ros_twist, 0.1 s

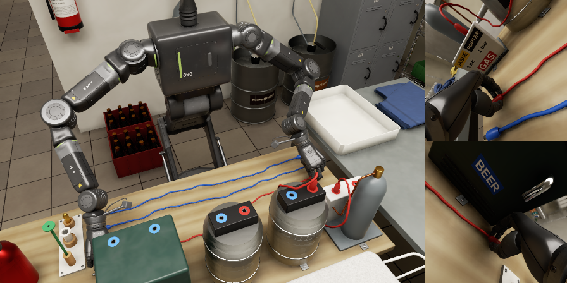R 543 -481 17, 18 -23 -96, 98 10 16, 11, tips 14 32 124, 24 58 126, 6 58 125, -10 40 61, -21 40 55. L 442 335 17, 13 25 -96, -99 -3 -14, 11, tips 14 -32 124, 24 -58 125, 6 -58 125, -10 -40 63, -21 -39 57. Base. Camera 1150 -303 1002, -71 23 -67, 34 94 -3

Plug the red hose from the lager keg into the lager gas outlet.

right_twist: {linear: {x: -0.037, y: -0.001, z: 0.029}, angular: {x: 0.00, y: 0.00, z: 0.00}}
right_gripper: {position: 0.000}
right_thumb: {thumb_x: 0.001, thumb_y: 0.028, thumb_z: -0.010}
right_index: {index_x: 0.000, index_y: 0.000, index_z: 0.000}
right_middle: {middle_x: -0.007, middle_y: -0.009, middle_z: -0.009}
right_ring: {ring_x: 0.000, ring_y: 0.000, ring_z: 0.000}
right_little: {little_x: -0.005, little_y: -0.002, little_z: -0.016}
left_twist: {linear: {x: 0.003, y: -0.011, z: 0.050}, angular: {x: 0.00, y: 0.00, z: 0.00}}
left_gripper: {position: 0.000}
left_thumb: {thumb_x: -0.001, thumb_y: -0.019, thumb_z: 0.001}
left_index: {index_x: 0.001, index_y: 0.013, index_z: 0.001}
left_middle: {middle_x: -0.001, middle_y: 0.013, middle_z: 0.002}
left_ring: {ring_x: 0.000, ring_y: 0.000, ring_z: 0.000}
left_little: {little_x: 0.000, little_y: 0.000, little_z: 0.000}
cmd_vel: {linear: {x: 0.000, y: 0.000}, angular: {z: 0.00}}
